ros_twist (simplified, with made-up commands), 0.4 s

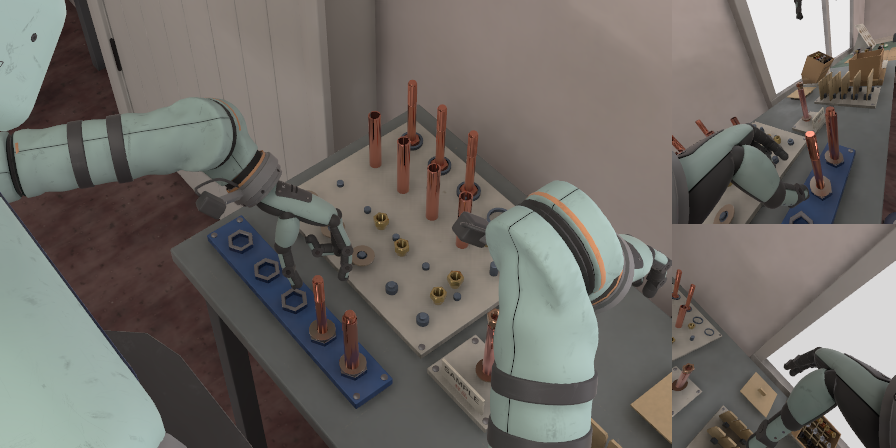R 448 -130 269, 0 0 -100, 100 0 0, 81, tips 13 -10 103, 18 89 104, 3 90 105. L 367 172 69, -21 -44 -87, -87 50 -5, 25, tips 14 -13 105, 13 -64 106, 5 -36 59. Base. Camera 2 -404 998, 35 52 -78, 80 -61 -4

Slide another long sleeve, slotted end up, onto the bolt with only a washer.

right_twist: {linear: {x: -0.001, y: 0.001, z: 0.000}, angular: {x: 0.00, y: 0.00, z: 0.00}}
right_gripper: {position: 0.081}
right_thumb: {thumb_x: 0.000, thumb_y: 0.000, thumb_z: 0.000}
right_index: {index_x: 0.000, index_y: 0.000, index_z: 0.000}
right_middle: {middle_x: 0.000, middle_y: 0.000, middle_z: 0.000}
left_twist: {linear: {x: 0.174, y: 0.008, z: 0.117}, angular: {x: 0.28, y: -0.09, z: 0.16}}
left_gripper: {position: 0.024}
left_thumb: {thumb_x: 0.000, thumb_y: 0.000, thumb_z: 0.000}
left_index: {index_x: 0.000, index_y: 0.000, index_z: 0.000}
left_middle: {middle_x: 0.000, middle_y: 0.000, middle_z: 0.000}
cmd_vel: {linear: {x: 0.000, y: 0.000}, angular: {z: 0.000}}
